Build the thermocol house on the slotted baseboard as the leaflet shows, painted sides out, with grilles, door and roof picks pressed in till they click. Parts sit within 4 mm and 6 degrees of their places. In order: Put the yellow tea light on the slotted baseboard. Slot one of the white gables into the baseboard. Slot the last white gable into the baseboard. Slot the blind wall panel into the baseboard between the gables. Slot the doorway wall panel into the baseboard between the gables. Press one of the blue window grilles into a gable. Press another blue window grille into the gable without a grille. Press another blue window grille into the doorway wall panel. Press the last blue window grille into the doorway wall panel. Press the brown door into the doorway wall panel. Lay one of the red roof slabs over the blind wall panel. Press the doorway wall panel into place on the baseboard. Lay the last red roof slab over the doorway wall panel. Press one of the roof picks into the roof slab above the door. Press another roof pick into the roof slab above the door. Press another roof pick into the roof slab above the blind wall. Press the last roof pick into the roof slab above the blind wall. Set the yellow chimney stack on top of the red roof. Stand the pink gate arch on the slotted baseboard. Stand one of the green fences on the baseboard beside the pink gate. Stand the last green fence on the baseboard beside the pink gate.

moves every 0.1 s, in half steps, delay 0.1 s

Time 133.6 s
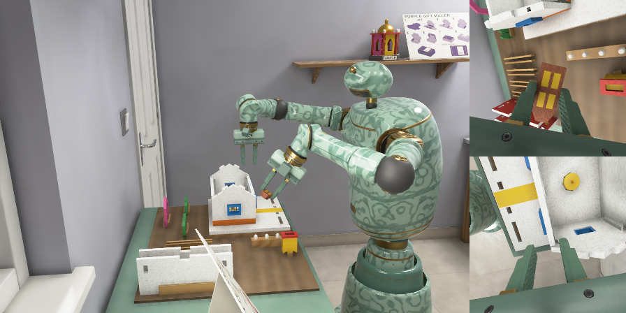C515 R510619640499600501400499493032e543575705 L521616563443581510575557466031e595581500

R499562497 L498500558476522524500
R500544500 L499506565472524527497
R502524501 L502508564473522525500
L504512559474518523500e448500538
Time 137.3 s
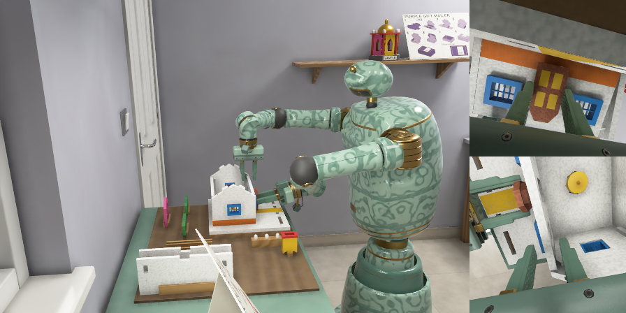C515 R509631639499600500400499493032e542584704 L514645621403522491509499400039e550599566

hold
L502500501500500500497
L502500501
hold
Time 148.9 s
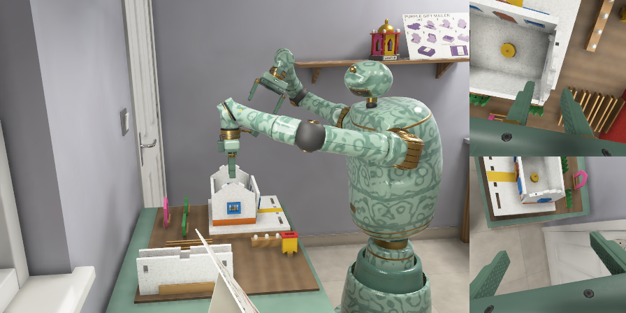C515 R525568684455583468415449487110e574569753 L494612595501600500509499400036e552569557

B513500500
B515500500
B517500500
B519500500
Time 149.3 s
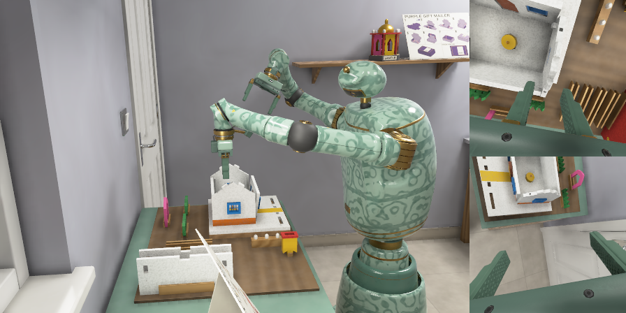C515 R518569684455583468415449487110e566569752 L487612594501600500509499400036e545569556

B521500500
B521500500
B521500500
B520501500
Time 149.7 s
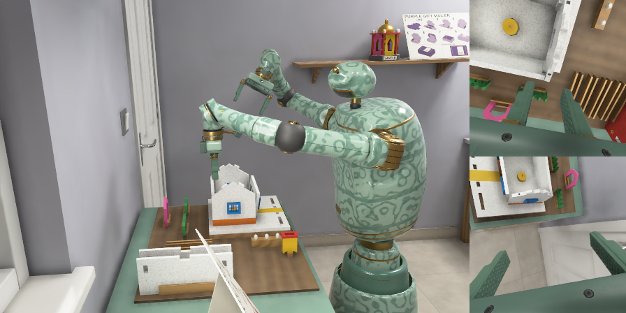C515 R509569683455584468415449487110e559569752 L478612594501600500509499400036e538569556

B518501500
B516500500
B513500500
B510500500
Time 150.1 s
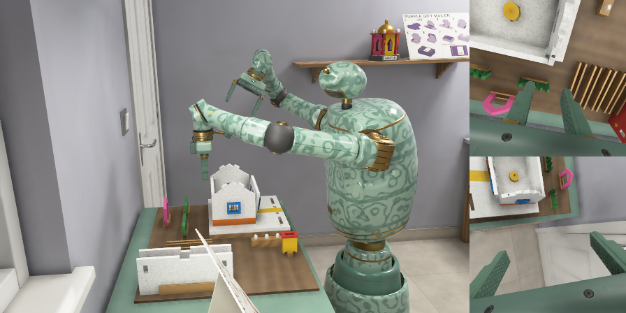C515 R501569682455584468415449487110e550569751 L470612593501600500509499400036e529569555

B507500500
hold
hold
hold
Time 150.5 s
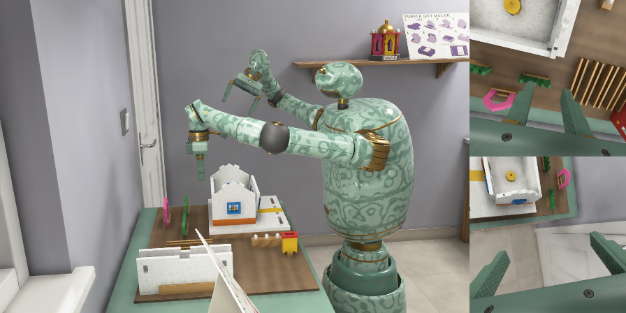C515 R499569682455584468415449487110e548569751 L468612593501600500509499400036e527569555

L502488477500500500492
L501480450
L504474423
L505472406
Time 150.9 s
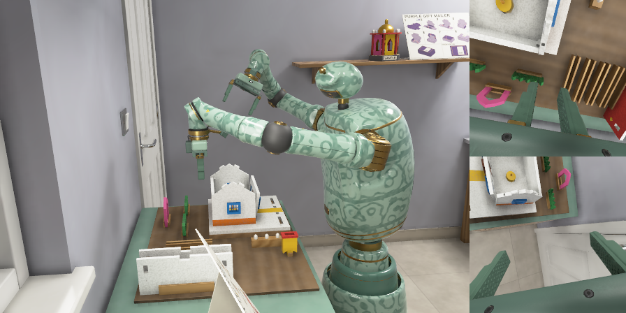C515 R499569682455583468415449487110e548569751 L469608583501600500509500400028e529568548

L505476401
L505486406501500498500
L503496420
L503502429
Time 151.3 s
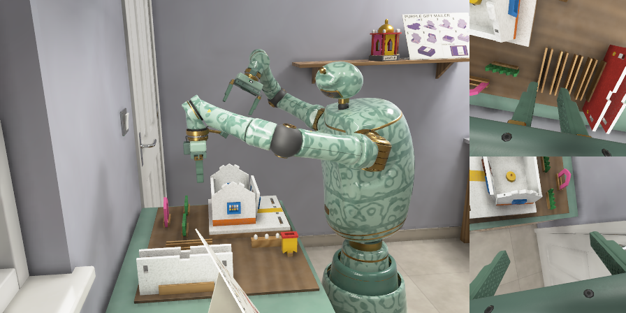C515 R500569682455583468415449487110e548569751 L470605562501600501508501400028e533568536

L502510422500500500500
L504518408
L504530399
L504540399503500499500e521524459
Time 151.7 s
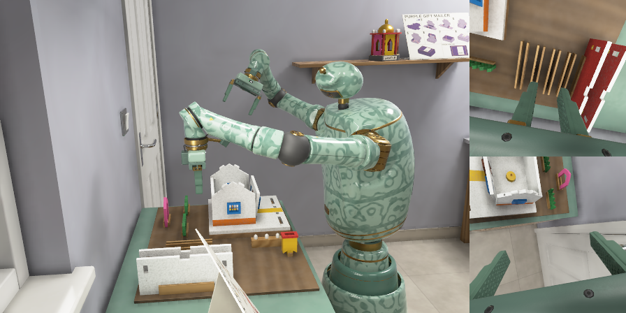C515 R500569682455583468415449487110e548569751 L471610543501600501508501400028e537573527

L503548405
L503554409
L503564425
L503570440
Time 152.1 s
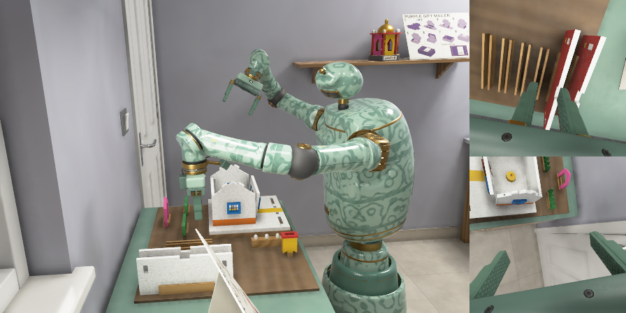C515 R500569682455583468415449487110e548569751 L472620525502600502508502400028e540578521

L501560468500500500500
L501546487
L503524499
hold
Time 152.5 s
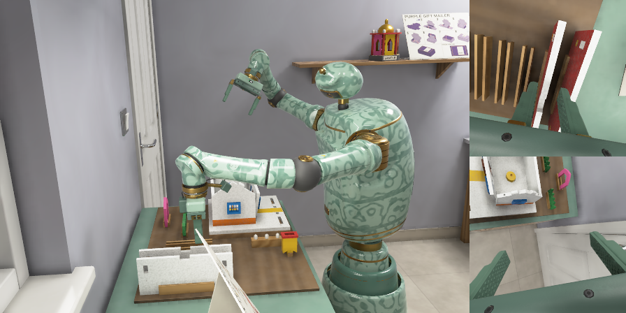C515 R499569682455583468415449487110e548569751 L472632519502600502508502400028e542585519

hold
L500498500
hold
L499500502
L501512503499500502500
L502526501
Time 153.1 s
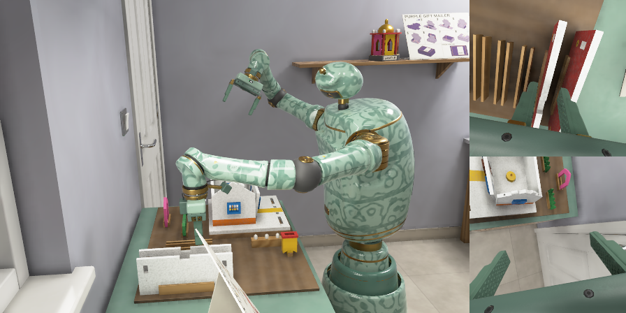C515 R500569682455583468415449487110e548569751 L472633519501600502508502400028e542587518

L500532500501500503500
L500534500
L502530501
L502524501500500500497
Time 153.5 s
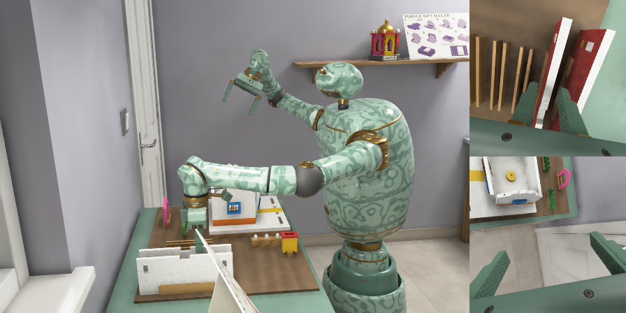C515 R500569682455583468415449487110e548569751 L472639519500600502508502400028e543590517

L500514500
L500504500500500500497
hold
L502498501500500500497
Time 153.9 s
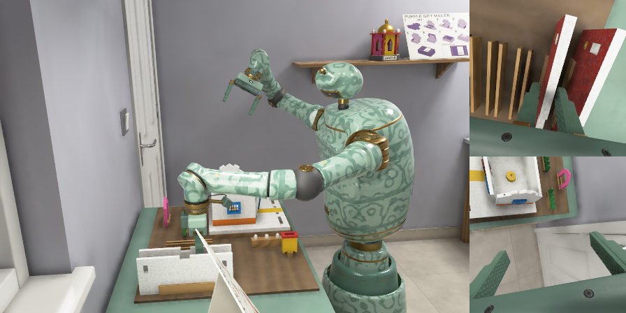C515 R499569682455583468415449487110e548569751 L472643519500600502508502400022e543591518

hold
L503498499500500500497
hold
L500498500500500500497
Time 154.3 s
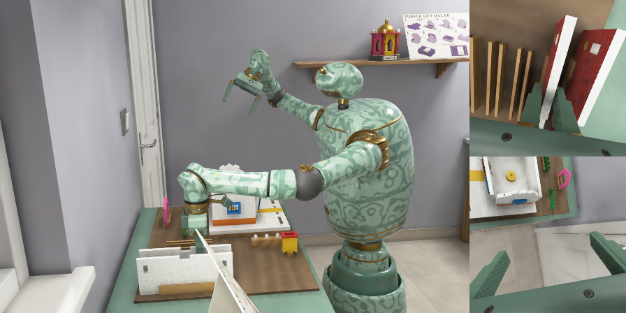C515 R500569682455583468415449487110e548569751 L472643519500600502508502400016e543591517

hold
L500498500500500500497
hold
L502500501500500500497
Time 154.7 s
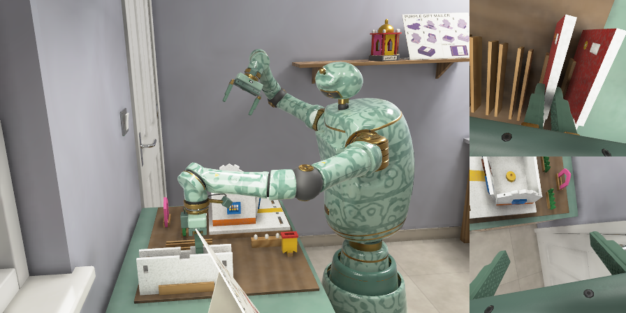C515 R500569682455583468415449487110e548569751 L472643519501600502508502400010e543591518

L502500501
L502496501
L503474499
L501448498
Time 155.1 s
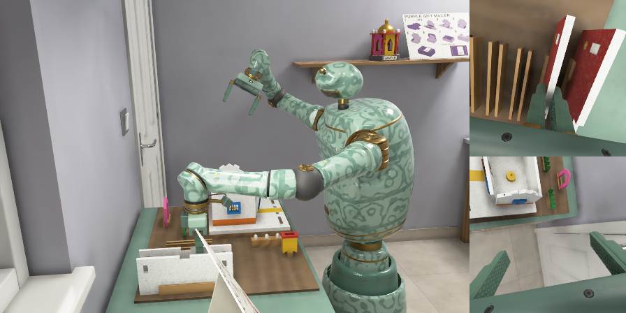C515 R499569682455583468415449487110e548569751 L472642519501600502508502400007e543590518

L500424500499500502500
L501410507499498502500e498450504
L504412530499488506500
L503418556500476515500
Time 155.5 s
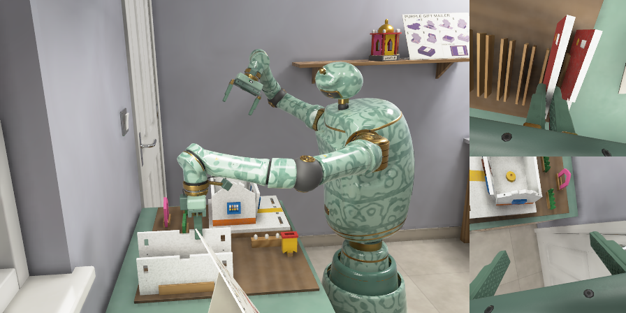C515 R499569682455583468415449487110e548569751 L472625520499600502510502401007e543581517

L503428576502468521500
L503434587503464523500
L502442593505462524500
L500446597508462526500
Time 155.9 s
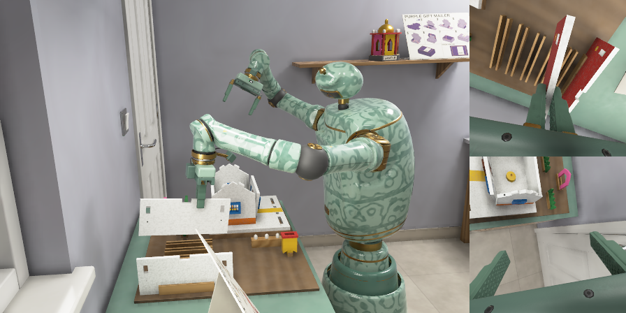C515 R500569682455583468415449487110e548569751 L472611535485599500531505405007e546576515

L500454598510462526500
L500458603512460527500
L499466605516460527500e490470522
L502472604518462528500e488466527
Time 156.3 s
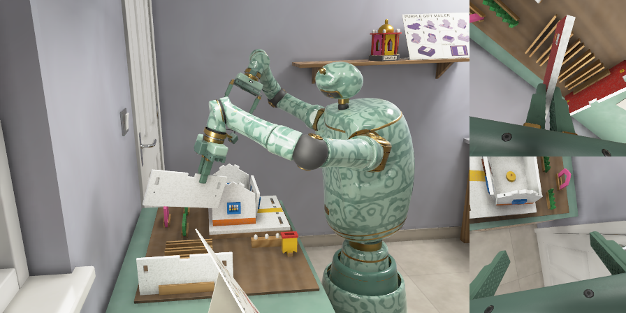C515 R500569682455584468415449487110e548569751 L471600560464593498558521421007e545568519

L503480596516464527500e483474532
L503488587518468523500
L503494576517474521500
L505498572515476520500
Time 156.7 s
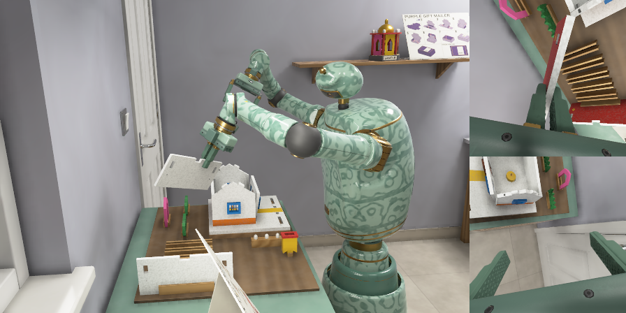C515 R500569682455583468415449487110e548569751 L471596578449586497570539440007e542564525

L508504585521472522500
L510508599525468527500
L514516605527468528500
L517520604529472528500
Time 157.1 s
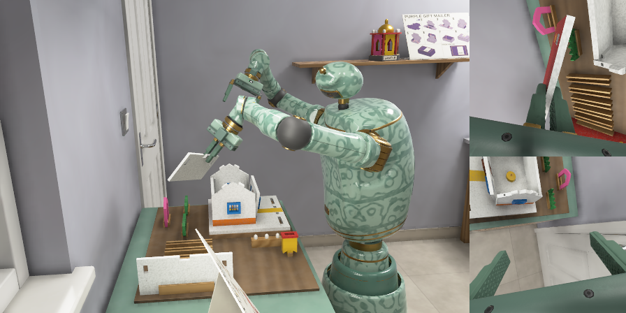C515 R500569682455584468415449487110e548569751 L472598600434575496571562467007e535560539

L521528599531474529500
L525534595530474527500
L530540584528478521500
L534544570522484519500
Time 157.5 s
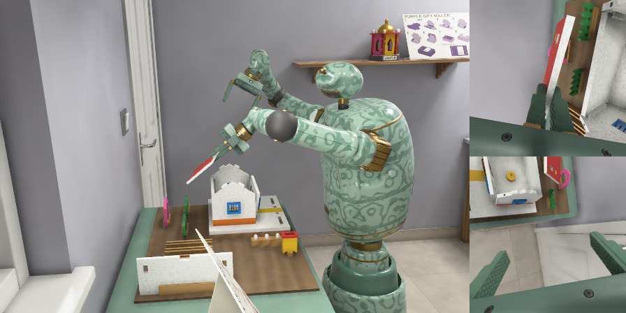C515 R500569682455584468415449487110e548569751 L477605621420560494561579495007e529560557

L532544541515492511500
L526536516507496503500
L514520502
L504506500500500500500
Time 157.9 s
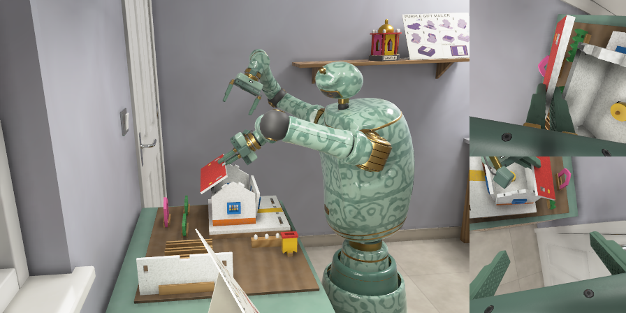C515 R500569682455583468415449487110e548569751 L483614629417555494555584506007e528563565

hold
hold
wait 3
L501498498
hold
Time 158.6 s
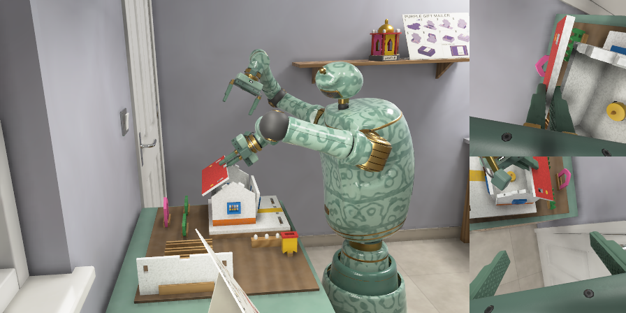C515 R500569682455583468415449487110e548569751 L483614629417555494555584506007e527563565

hold
L500498500
hold
L503502499
L506510496496500498500
L506512496
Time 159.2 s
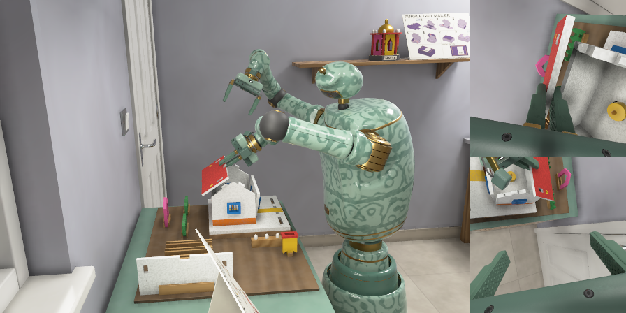C515 R500569682455583468415449487110e548569751 L483614629417555494555583506007e527563565

L504508500
hold
hold
hold
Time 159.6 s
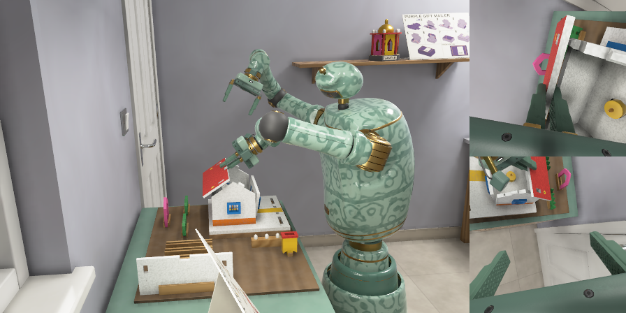C515 R500569682455583468415449487110e548569751 L483616629417556493555583505007e527563565

L503500499
L505502498
L512512499
L515518500
L510512502
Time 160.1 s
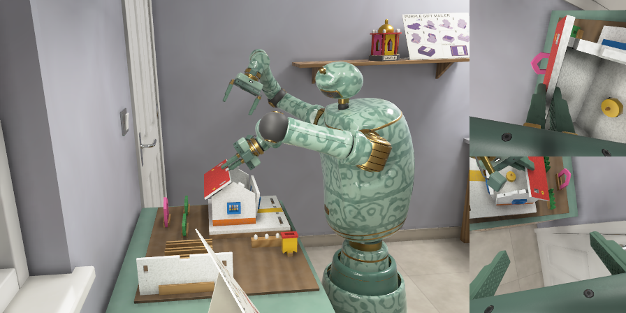C515 R500569682455583468415449487110e548569751 L485618629417556493555583505007e527564566

L504504502
hold
hold
L501498498500500500513
hold
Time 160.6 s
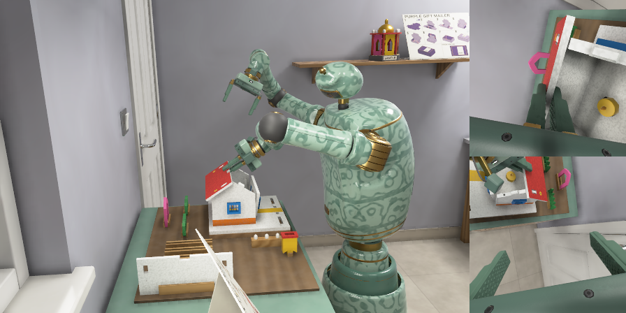C515 R500569682455583468415449487110e548569751 L486619629417556493555583505009e527564566

hold
L502500501
L504498502
L513492499
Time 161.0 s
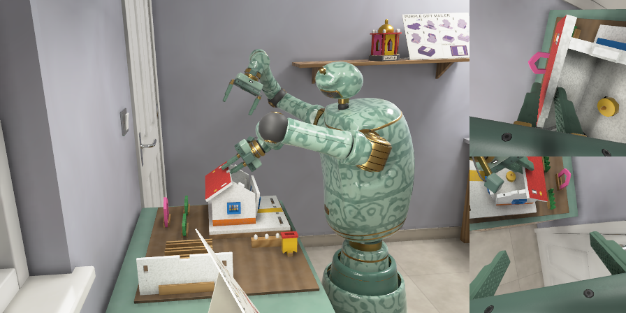C515 R500569682455583468415449487110e548569751 L486619629417556493555583505020e527564566

L526482501
L537476501
L540474503
L534480502
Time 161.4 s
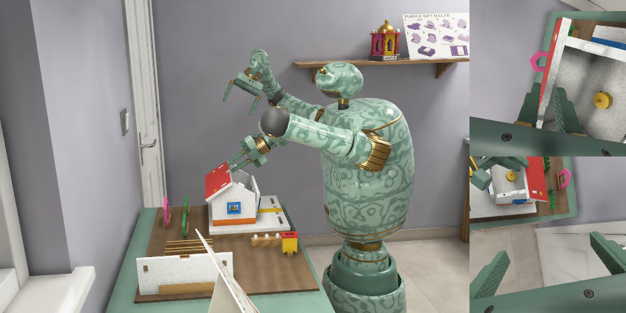C515 R500569682455583468415449487110e548569751 L493614629417555493555583505020e529558567

L524486500
L513492499
L504496500
hold
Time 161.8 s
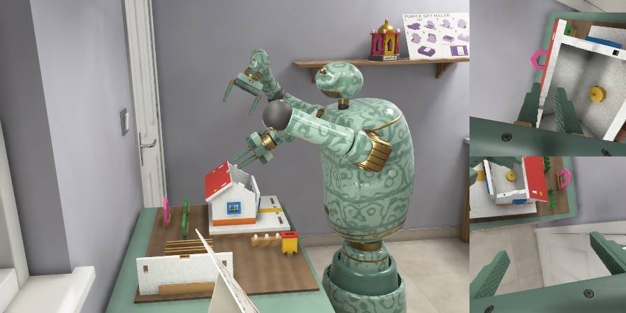C515 R500569682455583468415449487110e548569751 L496612630417555493555583505020e530556568

hold
B499500500
B491500500
B476501501
B461502501
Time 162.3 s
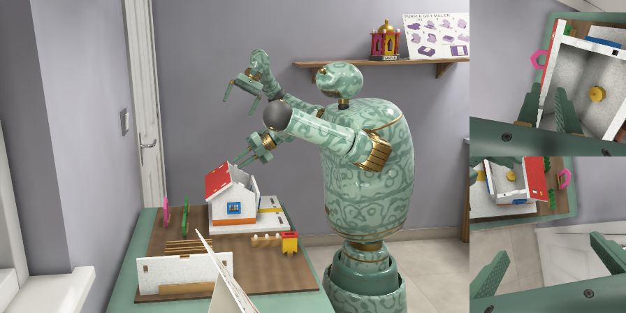C515 R501569682456584468415450487110e553569751 L498613630417556493556583505020e535556568

B454502501
B455502501
B464502501
B480501501
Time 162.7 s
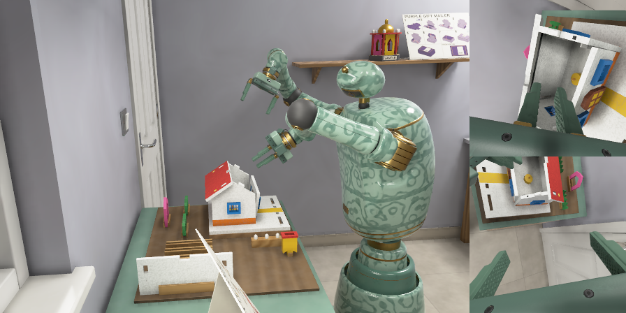C515 R522568682455583468415449487110e571569751 L519612630417555493555583505020e554556568

hold
hold
hold
hold
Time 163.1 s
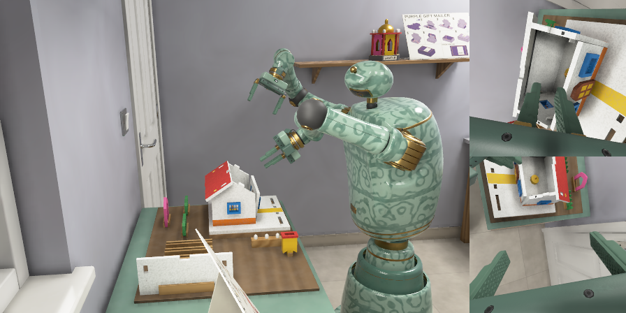C515 R524569682456583468415449486110e573569751 L521613629417556493555583505020e556556568

hold
hold
hold
hold
